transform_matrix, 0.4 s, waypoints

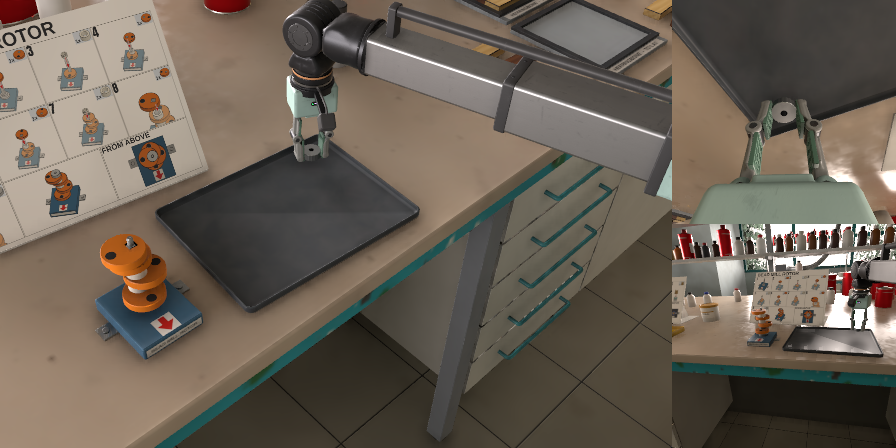R 275 -806 936, 0 0 -100, 89 -45 0, 29. Base. Camera 994 -50 1746, -53 -50 -69, -72 70 4
matrix: 0.451 0.892 -0.004 0.275 0.892 -0.451 0.001 -0.806 -0.001 -0.005 -1.000 0.936; gripper: 0.029
base: 0.000 0.000 0.000

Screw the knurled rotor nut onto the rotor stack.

matrix: 0.171 0.985 -0.004 0.317 0.985 -0.171 -0.001 -0.796 -0.001 -0.004 -1.000 0.981; gripper: 0.019
